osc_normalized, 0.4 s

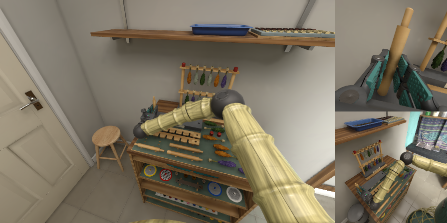R 851 274 105, 100 -5 0, -5 -100 0, 20. Camera 135 19 646, 78 17 -60, 21 -98 0

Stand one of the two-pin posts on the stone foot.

[0.000, 0.000, 0.000, 0.000, 0.000, 0.000, 0.33]
